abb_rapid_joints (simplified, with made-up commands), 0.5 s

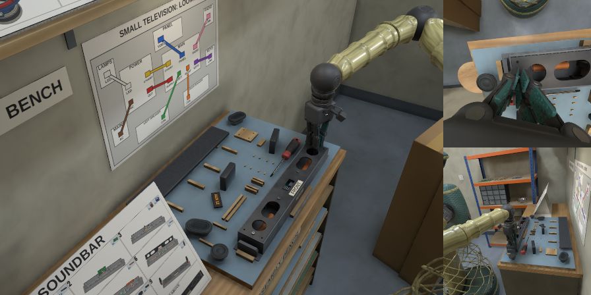R joints 122 76 58 131 95 84 -83, 530 -358 88, 0 1 -100, 69 72 0, 7. Torso joints 570. Base. Camera 631 727 897, 15 -77 -62, -98 -18 -1
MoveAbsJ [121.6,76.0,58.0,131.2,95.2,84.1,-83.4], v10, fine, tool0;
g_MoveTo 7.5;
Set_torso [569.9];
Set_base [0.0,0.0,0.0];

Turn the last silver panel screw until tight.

MoveAbsJ [123.2,77.2,56.6,132.5,94.9,84.6,-24.7], v30, fine, tool0;
g_MoveTo 0.0;
Set_base [0.1,0.0,0.0];
